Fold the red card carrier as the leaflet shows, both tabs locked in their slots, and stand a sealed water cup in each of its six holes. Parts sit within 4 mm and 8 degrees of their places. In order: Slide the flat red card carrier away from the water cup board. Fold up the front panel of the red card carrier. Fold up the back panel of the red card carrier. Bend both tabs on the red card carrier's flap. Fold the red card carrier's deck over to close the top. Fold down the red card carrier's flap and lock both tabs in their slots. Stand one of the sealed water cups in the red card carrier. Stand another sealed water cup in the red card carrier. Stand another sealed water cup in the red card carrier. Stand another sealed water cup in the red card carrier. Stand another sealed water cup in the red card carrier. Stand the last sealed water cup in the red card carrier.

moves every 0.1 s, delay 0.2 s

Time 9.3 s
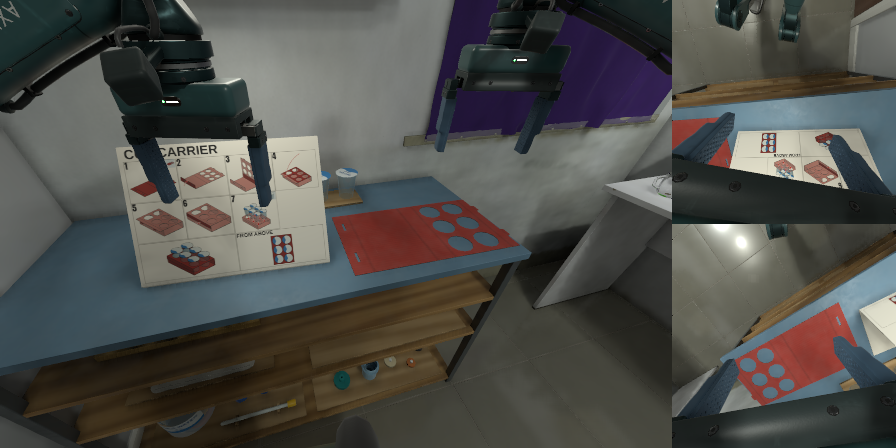C536 R554535345500600501400500507110e594513291 L464541319500600501400500506110e399520298

hold
B501499500
B502496500
B504493501
B507489502
B509485502
B511482502
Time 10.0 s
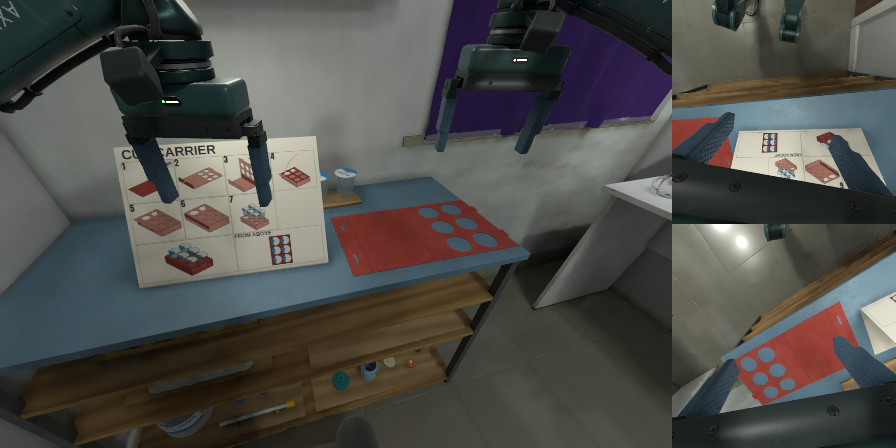C536 R554535345500600501400500507110e595513292 L464541319500600501400500506110e400520298

B513479503
B515476503
B516473504
B518470504
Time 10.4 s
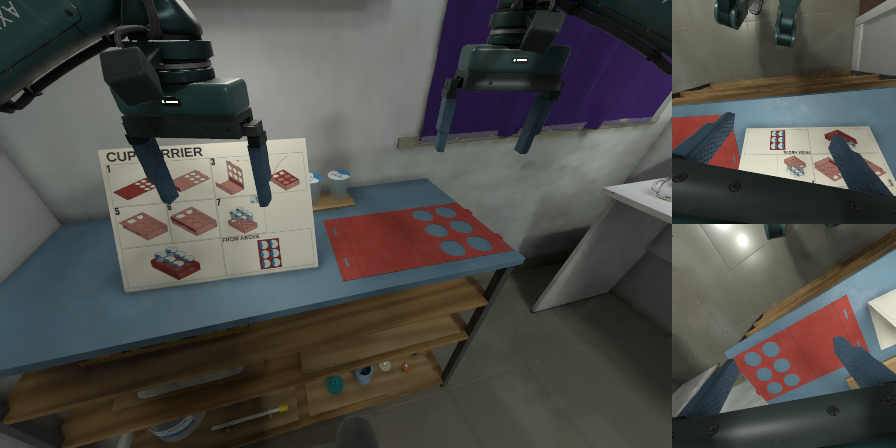C536 R554535345500600501400500507110e596513292 L464541319500600501400500506110e401520299

B520468504
B521466504
B522464505
B523462505
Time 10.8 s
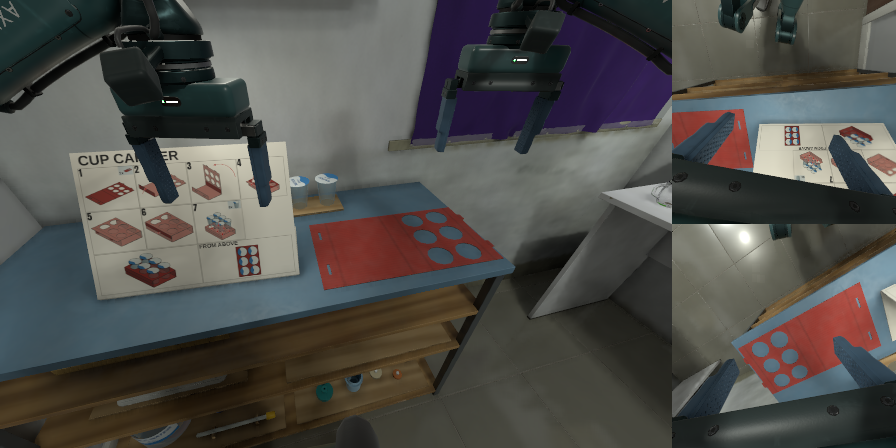C536 R554535345500600501400500507110e596513292 L464541319500600501400500506110e401520299

B524461505
B524461505
B524461506
B524460506
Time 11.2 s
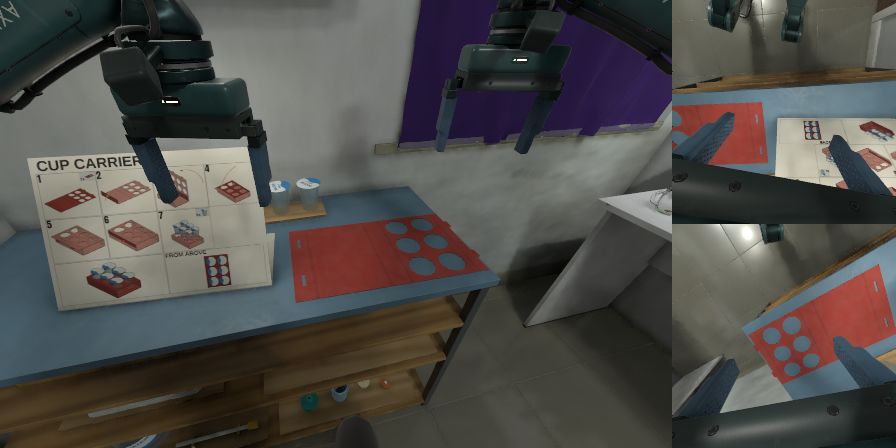C536 R554535345500600501400500507110e596513292 L464541319500600501400500506110e401520299

B524460505
B524461505
B523462505
B523463505
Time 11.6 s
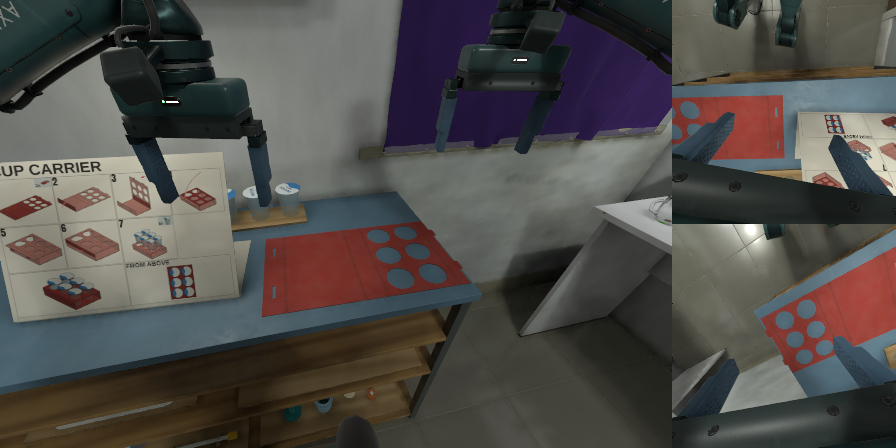C536 R554535345500600501400500507110e594513291 L464541319500600501400500506110e399520298

B522465504
B520467504
B519469504
B517471504
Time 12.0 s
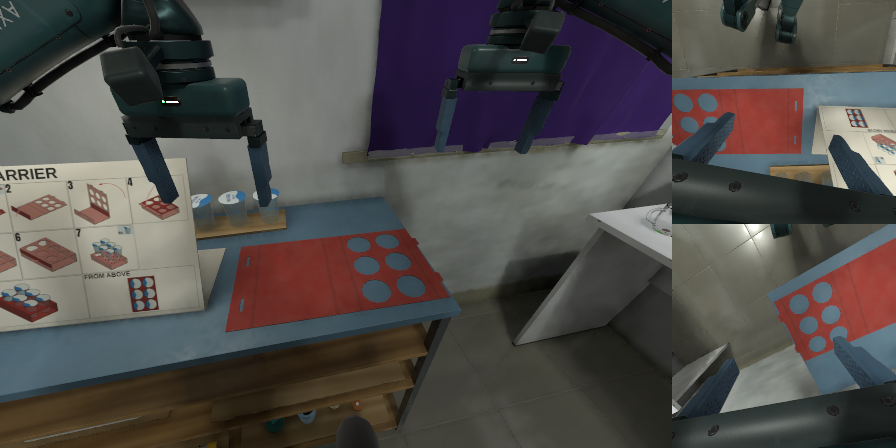C536 R554535345500600501400500507110e594513291 L464541319500600501400500506110e399520298

B516474504
B514477503
B512480503
B510484502
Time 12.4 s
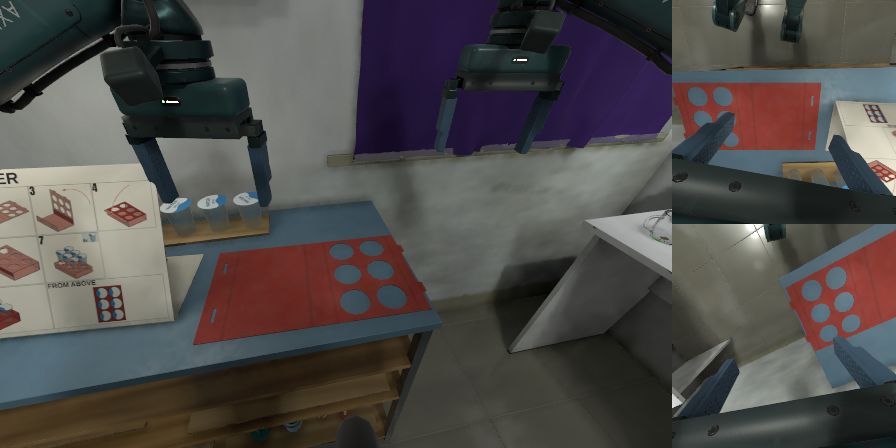C536 R554535345500600501400500507110e595513292 L464541319500600501400500506110e400520299

B508487502
B506491501
B503494501
hold
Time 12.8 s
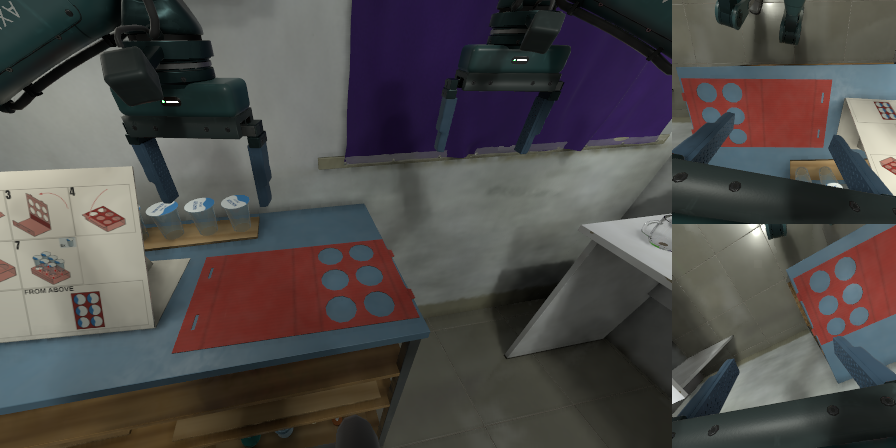C536 R554535345500600501400500507110e594513291 L464541319500600501400500506110e399520298

hold
hold
hold
hold
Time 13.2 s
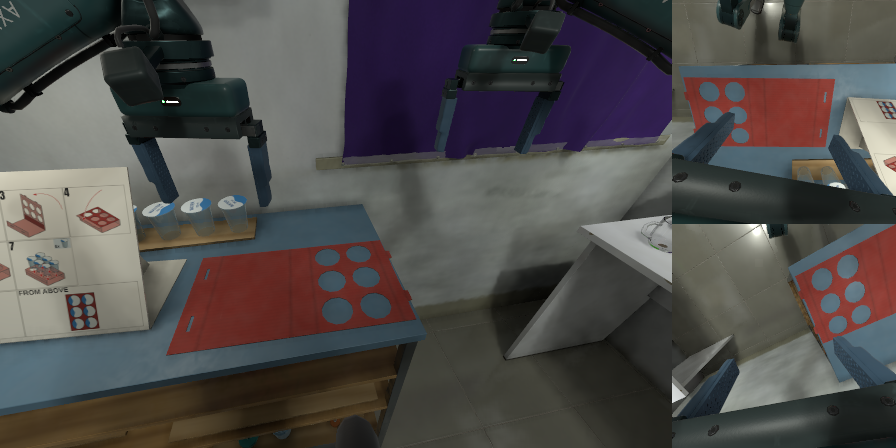C536 R554535345500600501400500507110e594513291 L464541319500600501400500506110e399520298

R486516500497509502500e498499501 L495512503501490501500e493497493
R471533501495518505500e495499503 L490525506501479502500e486494487
R460546502493525507500e492507508 L486536509502472502500e483493483
R456550501492529508500 L485540510502468502500e485496485
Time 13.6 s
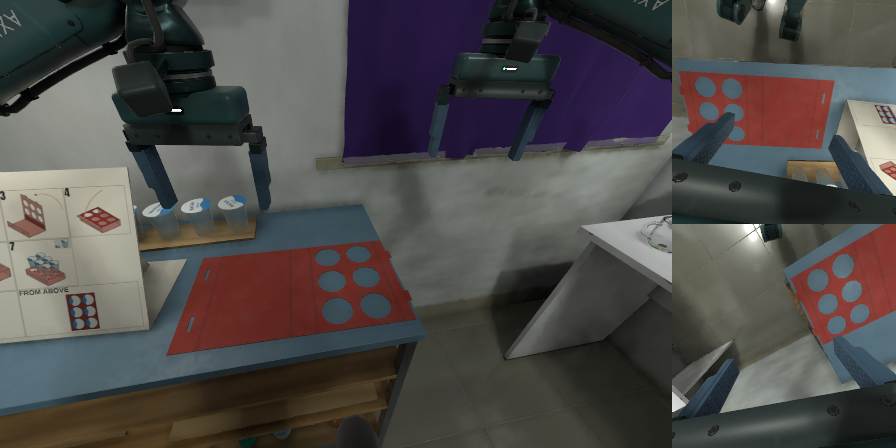C536 R549542346497600497402497519110e593513292 L462546320499600502400499492110e396519296

R454553501490531509500 L484543511503465503500
R453553502490533509500 L483544511503463503500
R453553503490534509500 L483545511503462503500
R452553503490534509500 L483544511503461503500
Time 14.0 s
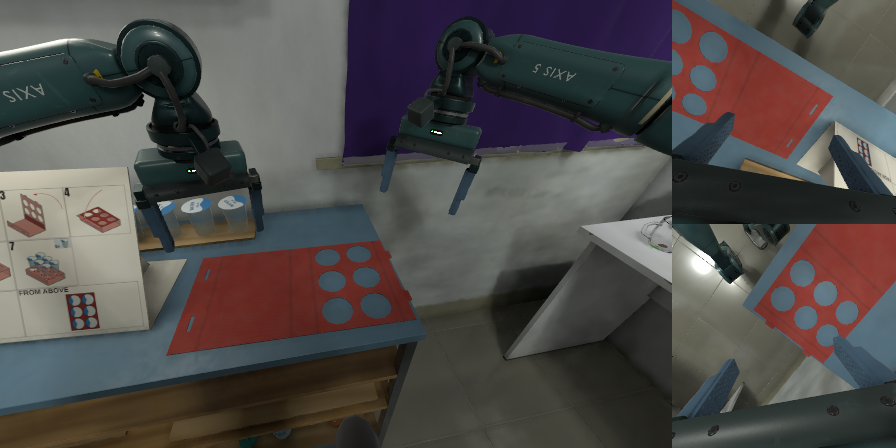C536 R530563346482598489421492560110e589522297 L455563325493600503417496445110e391521291

R453553503491533510500 L483544511503461503500e496513500
R455554504491531509500 L483543511503462503500
R457553504492529508500 L483543510503464504500
R460552504493525507500 L483543510503466503500
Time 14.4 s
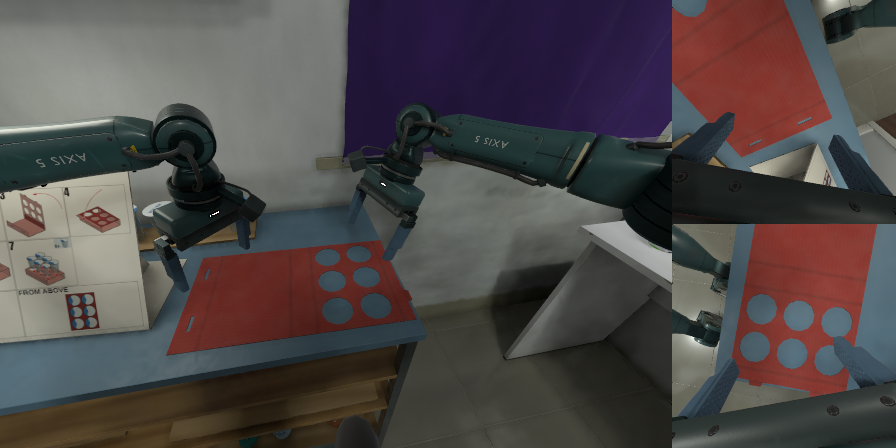C536 R510585348463592488458495591110e584534302 L448582330487599502460497408110e389527292

R468546503496518505500 L484540509502469503500
R477536502498510503500 L485535509502473502500
R489521502 L488530508502482502500
R496508501500501501500 L490524506501491501500
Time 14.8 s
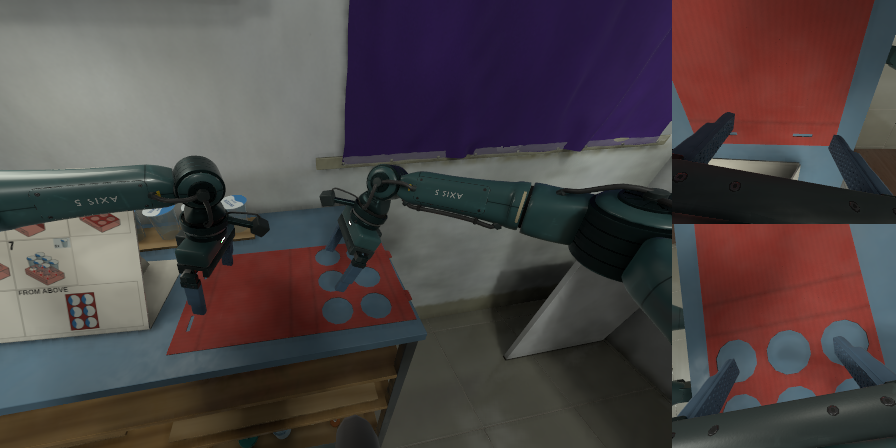C536 R496604349454589492484500599110e578545304 L441599334483599498505499400110e389534293

L495513504
hold
hold
hold
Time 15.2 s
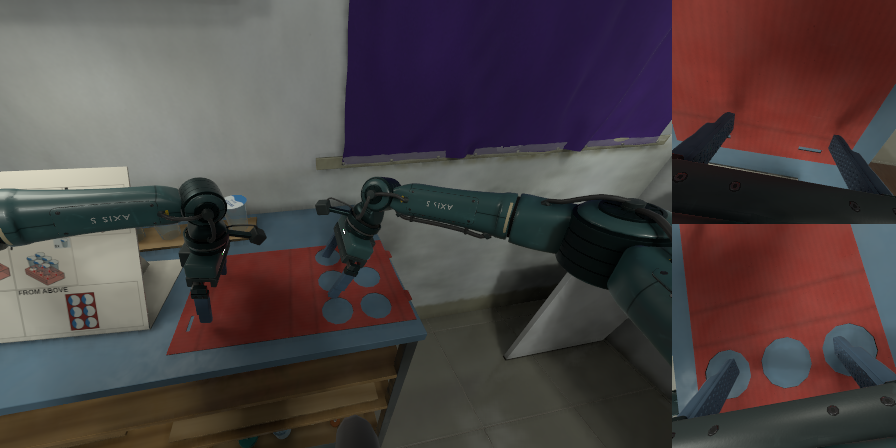C536 R495606349453588493485500599110e577547305 L438606336483598497513500401110e389537293

R500507499
R500514498
R500514498
R500508500501500500478
hold
